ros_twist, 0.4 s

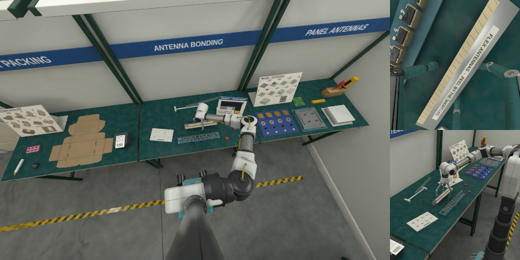R 596 -159 14, 1 0 -100, 100 1 1, 90, tips 0 -49 200, 43 31 200, -43 30 200. Base. Camera 43 -17 1160, 41 -6 -91, -16 -99 0

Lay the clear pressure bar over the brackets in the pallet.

twist: {linear: {x: -0.008, y: 0.000, z: -0.002}, angular: {x: 0.00, y: 0.00, z: 0.00}}
gripper: {position: 0.070}
thumb: {thumb_x: 0.000, thumb_y: 0.000, thumb_z: 0.000}
index: {index_x: 0.000, index_y: -0.013, index_z: -0.001}
middle: {middle_x: -0.002, middle_y: -0.012, middle_z: -0.001}
cmd_vel: {linear: {x: 0.000, y: 0.000}, angular: {z: 0.000}}
